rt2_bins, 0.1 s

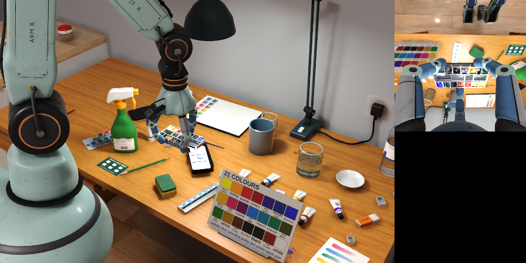R 225 -170 983, 0 0 -100, 52 85 0, 67, tips 0 -39 146, 33 18 146, -43 24 146. Base. Camera -494 -735 1615, 68 48 -56, 57 -82 -1

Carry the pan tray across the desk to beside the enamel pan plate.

0 128 128 128 128 128 128 161 128 128 128 128 128 128 128 128 128 128 129 128
